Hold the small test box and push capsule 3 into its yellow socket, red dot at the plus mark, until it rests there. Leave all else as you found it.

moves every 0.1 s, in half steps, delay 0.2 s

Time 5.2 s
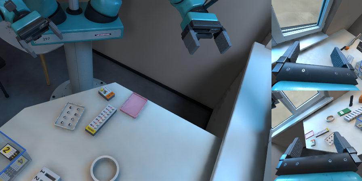C549 R444612386575528440434526429094 L562582361525524406404491472094

hold
R503504496500498502500 L494508501507504497500
R505512493500496502500 L483520504515512492500
R508520487499492504500 L471534508524522485500
R511528481497488508500 L458550510533530481500
R511532477497486508500 L452556511537536479500
R512534475499486508500 L448560513540540477500
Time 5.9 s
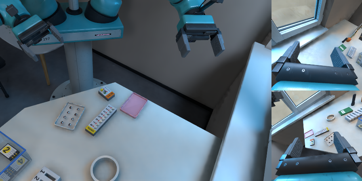C549 R445616384577529444437524426094 L558587363517535408401502483094

R511528481499488508500 L456550512533536483500
R508520487499492506500 L469534508522528489500
R505514491499494504500 L479524507515520492500
R505512491499494504500 L481524507513518494500
R505512491499494504500 L481522505513520494500
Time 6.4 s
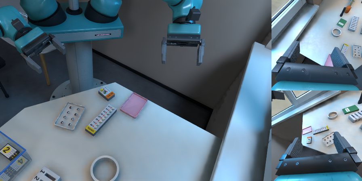C549 R448623379581534452444518419094 L547600365498558419403519517094

R508518487499492504500 L473530506517528492500
R510526483497490506500 L460544512522540489500
R513532478497488508500 L451554515526550488500
R513534478499486508500 L449556517526554490500
R513532478499486508500 L451554515523554491500
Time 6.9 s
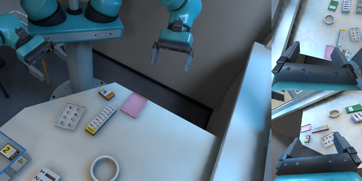C549 R450629375583537459451514414094 L537611368480574436417522551094

R511532477499486508500 L453552515523554495500
R511532477499486508500 L453552517520554499500
R513532478497486508500 L453552517518556501500
R513534480497486510500 L453552517518558503500
R511534479499486510500 L455550518517556507500
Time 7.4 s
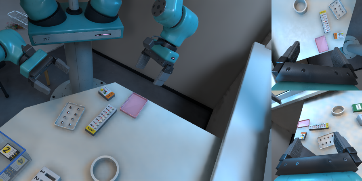C549 R453637369585542468461510408094 L525624373460585465451512586094

R511536479499486508500 L455550518515556510500
R511534481497486508500 L455550518514556514500
R510536483497486510500 L457550516514556516500
R509538483499486510500 L459552516513556520500
R508538485499488508500 L463552517513552524500
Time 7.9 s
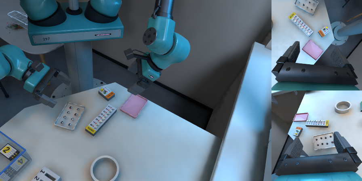C549 R456647363585548479474505404094 L513638378444583504503497600094

R508538487497488508500 L465554515512550526500
R506540489497486508500 L467556516510550530500
R506542489499486510500 L470556514509550534500
R505536491499488508500 L476548513510540532500
R505528493499490506500 L480538509508530525500
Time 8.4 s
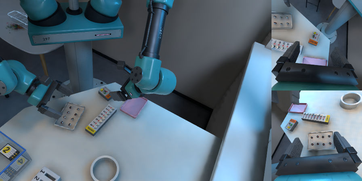C549 R458658360583554489486501401094 L503653382437566542552494585094

R503516496 L489522505504518515500
R500506498500498502500 L496510501
hold
hold
hold
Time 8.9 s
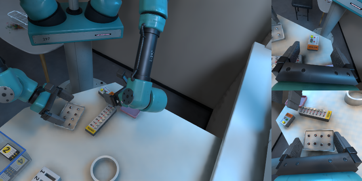C549 R459663358582557494492500400094 L500660384438553557568500573094

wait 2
R506500503499496504460 L494500501500500500460
R512502504499492508460 L487502504500498500460
R518502505498486512460 L483504506500496500460
R521504505500482516460 L479504507500496500465
R524504503499480518464 L479508507
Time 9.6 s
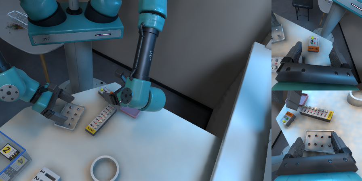C549 R461663359580561497496500400076 L498660384437553557567500574079

R524504503497480518500 L481514507502498502500
R523504505497480518500 L489520505
R523504505498482516500 L496524501
R518502505498486514500 L500520500
R512502502499490510500 L500514500
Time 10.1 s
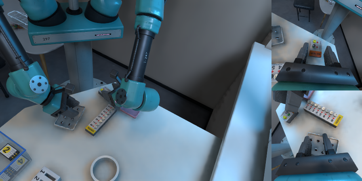C549 R467664360568572510515499401036 L493664386436552556566500576048

R506500501499494506500
L500502500
hold
hold
L500500500500500500487
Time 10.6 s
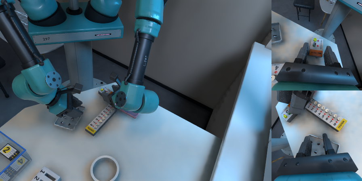C549 R469664360563577513522499402036 L493666386436552556566500576048

hold
hold
hold
hold
L500500500500500500495
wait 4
R500504500500500500478
R500506500
R500506500
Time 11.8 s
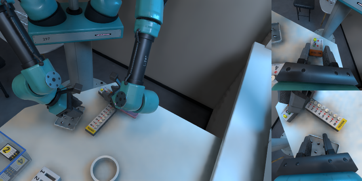C549 R469664360563577513522499402036 L493666386436552556566500576039

R500506500
R500506500
R500504500
R500502500
hold
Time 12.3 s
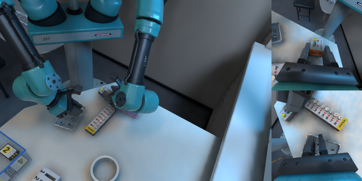C549 R469666360563577513522499402014 L493666386436552556566500576039

hold
R500502500
R498506498
R498508498
R498508500
R500506500
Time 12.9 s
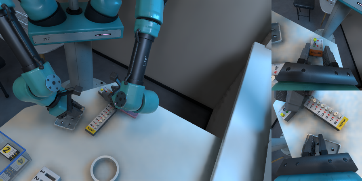C549 R469667360563577513522499402014 L493666386436552556566500576039

R500506500
R500504500
R498504500
hold
R500500500
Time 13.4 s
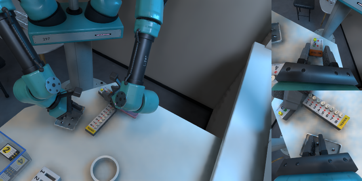C549 R469668360563577513522499402014 L493666386436552556566500576039

hold
hold
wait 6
R500498500
hold
R500500500
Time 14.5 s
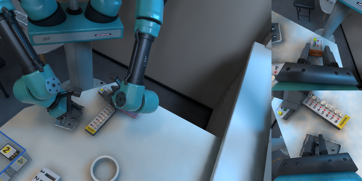C549 R469668360563577513522499402014 L493666386436552556566500576039

hold
R500500500502500500486
hold
hold
hold
hold
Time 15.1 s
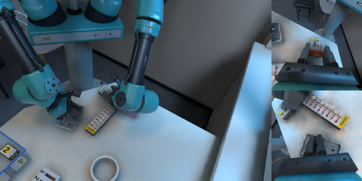C549 R469668360563577514522500402009 L493666386436552556565500576039

hold
R500482500494494499500
R500464500486488500500
R498454500477474505500
R496456499468458510500
R498454502464452511500
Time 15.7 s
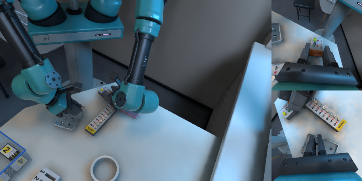C549 R469663360562578513528493404008 L493666386436552556566500576039

R499454506466452513500
R500458514468450514500
R501462522470448514500
R502472531472448512500
R503480537474446514500
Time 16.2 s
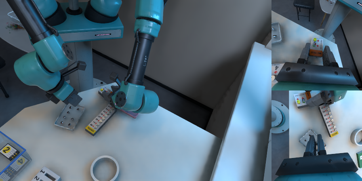C549 R468650363545589511572471437008 L493666386436552556566500576039

R504488541478446515500
R506492543480446515500
R506496545480444513500
R506496543480444513500
R506496543482444514500
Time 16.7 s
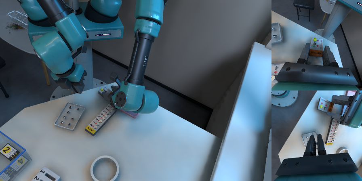C549 R469647373529595510595473483008 L493666386436552556566500576039

R504496543482444514500
R504496543482444512500
R506494543484444512500
R506494541484444512500
R508496542486444510500
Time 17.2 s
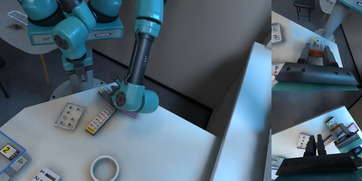C549 R471645386511599503589488544008 L493666386436552556566500576039

R517504549491450509500
R527518548495458509500
R540544518499476508500
R545568484501494504500
R536568475504502503500
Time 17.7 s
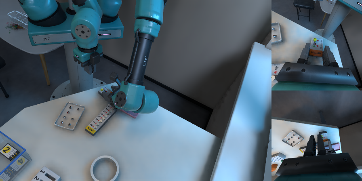C549 R477649396502600498564500577008 L493666386436552556565500576039

R523550481
R512528490502502500500
hold
hold
hold
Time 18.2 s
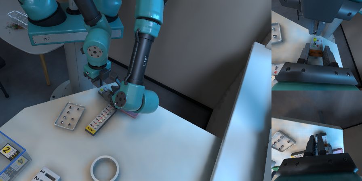C549 R483661392500600501565499576008 L493666386436552556566500576039

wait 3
R506504501500500502500
R510508499
R510512499500502502500
R506512501
hold
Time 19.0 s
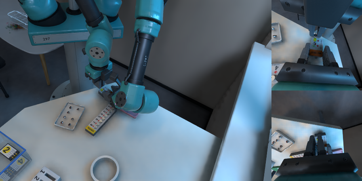C549 R484662392500600500565500576009 L493666386436552556565500576039

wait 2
R498502500
R498504500
R500504500
R500504500
hold
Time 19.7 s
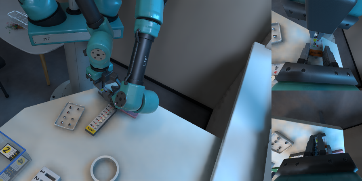C549 R484663392499600500566500575009 L493666386436552556566500576039

R500504500
R500504500
R500504500
R500504500
R500506500
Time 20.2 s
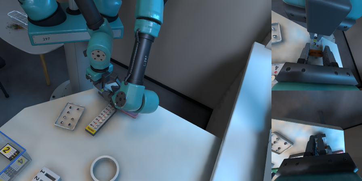C549 R484664392499600500566500575008 L493666386436552556565500576039

R500500500
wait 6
R500502500
hold
R500504500
R500506500
R500508500
hold
R500510500
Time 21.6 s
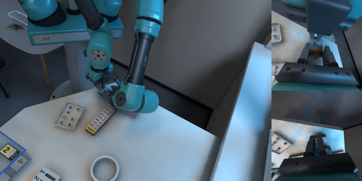C549 R484664392499600500566500575009 L493666386436552556565500576039

R500510500
R500500500500500500500
hold
hold
hold
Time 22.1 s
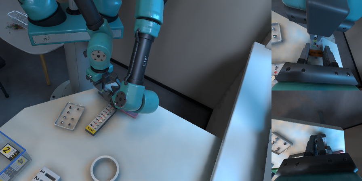C549 R485665392500600500566500575008 L493666386436552556566500576039

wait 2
R498496502
R498494500496498497500
R498496500493496493500
R498498498490496488500
R499498496488496486500
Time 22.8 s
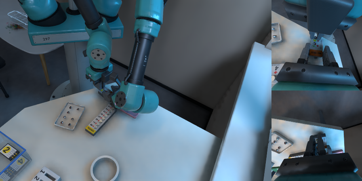C549 R484664392502600497565501576008 L493666386436552556565500576039

R500500498490496486500
R500502498490496486500
R500502500492496487500
R500502500492496487500
R500502500492496489500
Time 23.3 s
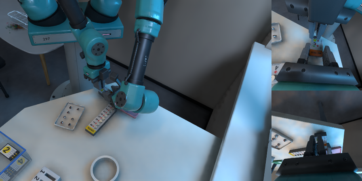C549 R484664392514598488562501578008 L493666386436552556566500576039

hold
R500502500
hold
hold
hold
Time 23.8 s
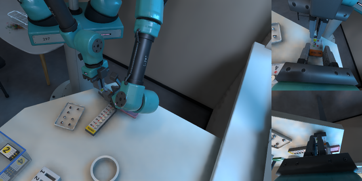C549 R484664392519597485561501579008 L493666386436552556565500576039

R500500498504502503500
R502500500507506507500
R502500502507508509500
R499502504505506507500
R500502502503502505500
hold
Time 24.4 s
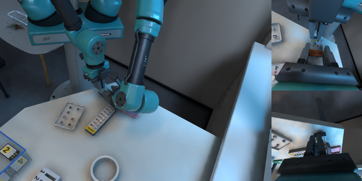C549 R485664392515598488563500577008 L493666386436552556565500576039

hold
hold
R500500500
R500502502
hold
hold
